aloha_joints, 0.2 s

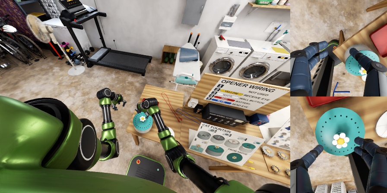R joints -40 18 85 26 -74 137, 469 168 197, -1 -1 -100, -13 -99 1, 69, tips 0 -44 146, 12 43 147, -12 43 147. L joints 31 2 113 37 -100 117, 458 377 235, -1 4 -100, 73 -69 -3, 48, tips 0 33 145, 12 -32 147, -12 -32 147. Torso joints 801. Base. Camera 104 25 979, 57 19 -80, 31 -95 0
[0.541, 0.042, 1.968, 0.645, -1.737, 2.033, 0.38, 0.000, 0.033, 0.145, 0.012, -0.032, 0.147, -0.012, -0.032, 0.147, -0.703, 0.322, 1.484, 0.459, -1.293, 2.394, 0.55, 0.000, -0.044, 0.146, 0.012, 0.043, 0.147, -0.012, 0.043, 0.147, 0.801, 0.000, 0.000, 0.000]

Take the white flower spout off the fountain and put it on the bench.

[0.533, 0.041, 2.000, 0.661, -1.728, 2.120, 0.38, 0.000, 0.034, 0.145, 0.012, -0.031, 0.147, -0.012, -0.031, 0.147, -0.716, 0.285, 1.523, 0.440, -1.263, 2.441, 0.55, 0.000, -0.044, 0.146, 0.012, 0.043, 0.147, -0.012, 0.043, 0.147, 0.801, 0.000, 0.000, 0.000]
